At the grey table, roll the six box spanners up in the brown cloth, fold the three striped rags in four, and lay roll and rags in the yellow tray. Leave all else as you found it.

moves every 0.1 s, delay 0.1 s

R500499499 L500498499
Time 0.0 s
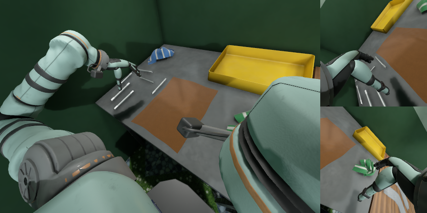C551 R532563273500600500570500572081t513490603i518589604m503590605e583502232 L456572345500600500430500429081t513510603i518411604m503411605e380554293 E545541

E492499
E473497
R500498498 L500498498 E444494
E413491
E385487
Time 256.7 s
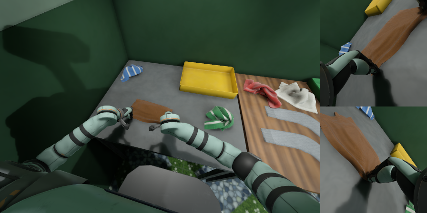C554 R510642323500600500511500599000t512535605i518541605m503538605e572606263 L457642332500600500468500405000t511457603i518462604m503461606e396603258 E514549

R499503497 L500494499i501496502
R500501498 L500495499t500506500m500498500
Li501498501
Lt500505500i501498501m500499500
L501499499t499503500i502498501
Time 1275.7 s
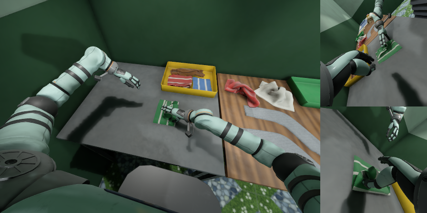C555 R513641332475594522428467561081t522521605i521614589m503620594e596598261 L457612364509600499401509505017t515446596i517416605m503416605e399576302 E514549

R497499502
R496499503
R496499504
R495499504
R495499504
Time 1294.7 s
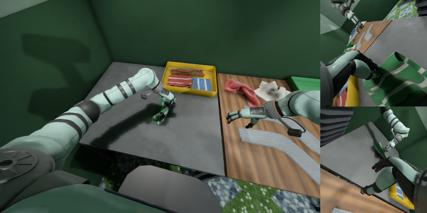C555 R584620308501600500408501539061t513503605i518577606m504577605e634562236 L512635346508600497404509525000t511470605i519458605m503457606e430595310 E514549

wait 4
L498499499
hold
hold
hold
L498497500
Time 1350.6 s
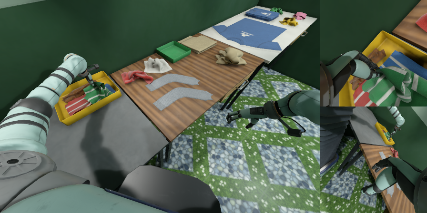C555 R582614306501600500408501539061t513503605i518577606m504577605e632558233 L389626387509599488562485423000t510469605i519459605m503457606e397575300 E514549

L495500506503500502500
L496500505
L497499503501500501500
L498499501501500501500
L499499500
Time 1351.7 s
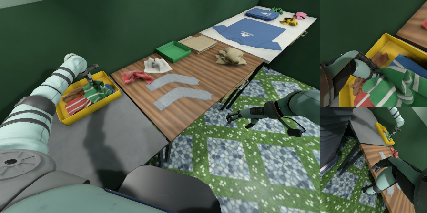C555 R582614306501600500408501539061t513503605i518577606m504577605e632558233 L387627390506599492563490423000t510469605i519459605m503457606e398575300 E514549

L505490493
L505489492
L506489492501500501500
L506489491
L505487491
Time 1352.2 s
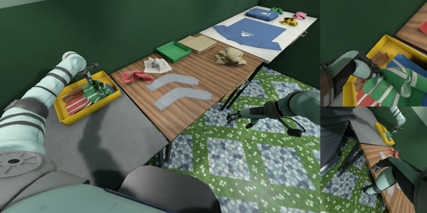C555 R582614306501600500408501539061t513503605i518577606m504577605e632558233 L390622387506600493563491423000t510469605i519459605m503457606e394574297 E514549

L505487492500501500500
L505486492501502501500
L505485492501502501500
L505484491501502500500
L505483491501502500500
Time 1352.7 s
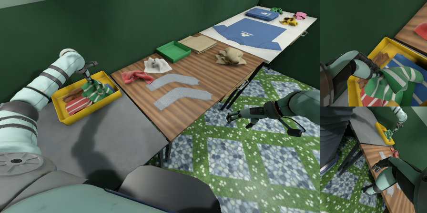C555 R582614306501600500408501539061t513503605i518577606m504577605e632558233 L392616383504600494561493421000t509469605i519459605m503457606e389572293 E514549

L505484491501503501500
L504483492501503501500
L505484492501503500500
L504483491501503501500
L503482491501505501500
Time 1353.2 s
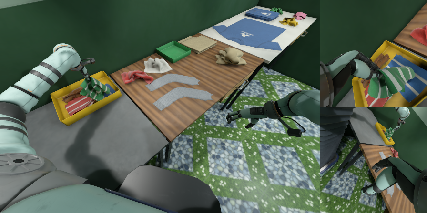C555 R582614306501600500408501539061t513503605i518577606m504577605e632558233 L395607379503600497557496418000t509469605i519459605m503457606e385568289 E514549

L502482491501507500500
L501482491501508500500
L501481491501509500500
L501481491501509500500
L500482490501510501500
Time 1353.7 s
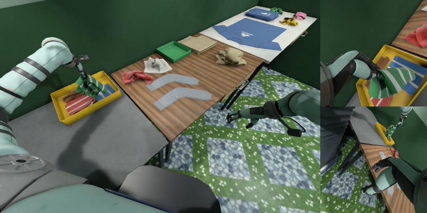C555 R582614306501600500408501539061t513503605i518577606m504577605e632558233 L396597374501600499544499410000t509469605i519459605m503457606e379561283 E514549

L499484487501511501500
L498487483500512500500
L497491477500513500500
L497495473500515500500
L497497471500516499500
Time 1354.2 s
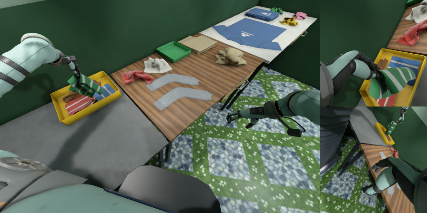C555 R582614306501600500408501539061t513503605i518577606m504577605e632558233 L395591366499600500525500403000t509469605i519459605m503457606e374555274 E514549

L496498470500517499500
L496499469500517500500
L496499469499516500500
L495498469499516500500
L495499469500517500500
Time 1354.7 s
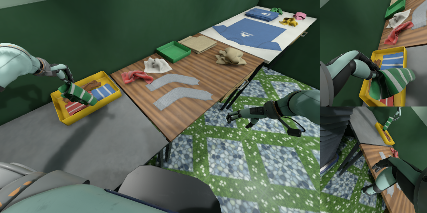C555 R582614306501600500408501539061t513503605i518577606m504577605e632558234 L394590350500600500493500400000t509469605i519459605m503457606e369558258 E514549

L495499469500517500500
L496499469499516500500e501516478
L496501469498515500500e502515480
L497502469498515500500
L498503469498514500500
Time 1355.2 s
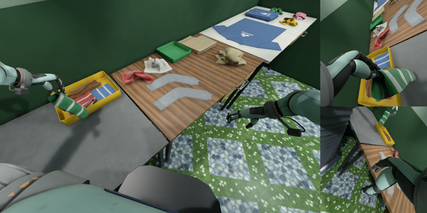C555 R582614306501600500408501539061t513503605i518577606m504577605e632558234 L391591332499600500460500408000t509468605i519459605m503457606e369569242 E514549

L498505468498512501500
L498506468498511501500
L499507467498511501500
L499507468497510501500
L498507468497510501500
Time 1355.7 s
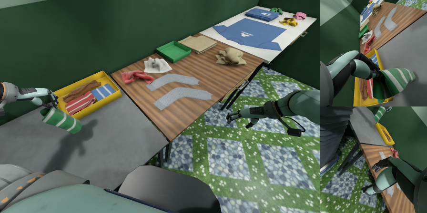C555 R582614306501600500408501539061t513503605i518577606m504577605e632558234 L390594317497600499442497419000t510468605i519459605m503457606e370572231 E514549

L499507468497511501500
L499507468497511501500
L499506470498510501500e507504481
L499505474498508500500e507505483
L499504481498506500500
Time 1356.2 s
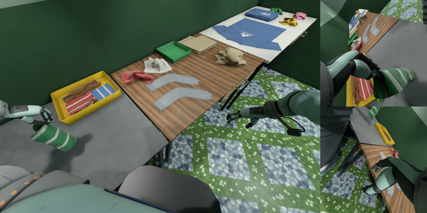C555 R582614306501600500408501539061t513503605i518577606m504577605e632558234 L389598300494600496427493432000t510468605i519459605m503457606e374573218 E514549

L500502488499504500500
L500501494499502500500
hold
hold
L500498499
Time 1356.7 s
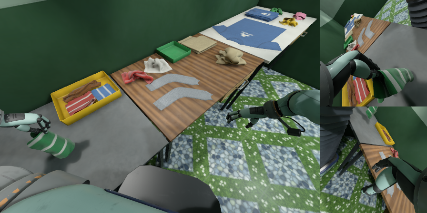C555 R582614307501600500408501539061t513503605i518577606m504577605e632558234 L388599294494600494423491437000t510468605i519459605m503457606e375573215 E514549

hold
hold
hold
hold
hold
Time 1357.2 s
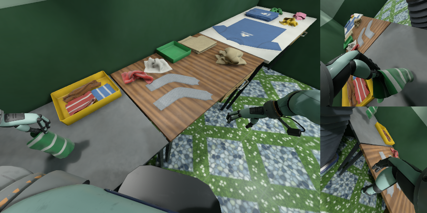C555 R582614307501600500408501539061t513503605i518577606m504577605e632558234 L388599294494600494423491437000t510468605i519459605m503457606e375573215 E514549

hold
hold
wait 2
L501501499500500501500
L501503499
L502506499499500502500
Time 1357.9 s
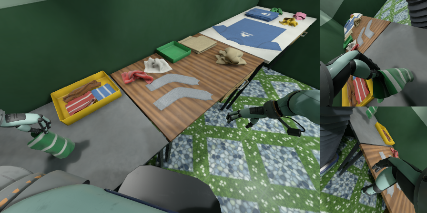C555 R582614307501600500408501539061t513503605i518577606m504577605e632558234 L389600294493600494423491437000t510468605i519459605m503457606e375573215 E514549

L503510499498500503500
L504512500497500503500
L504513500497500503500
L504514501498500503500
L505514501498500503500
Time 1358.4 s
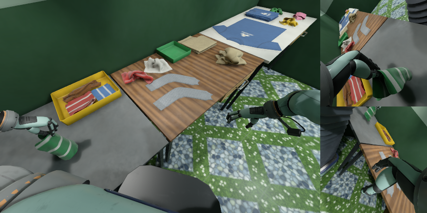C555 R582614307501600500408501539061t513503605i518577606m504577605e632558234 L390607294487599489423484438000t510468605i519459605m503457606e375575216 E514549

L506512502498500503500
L506511503498500502500e501508507
L508510504499500502500
L509509506
L510508507499500501500
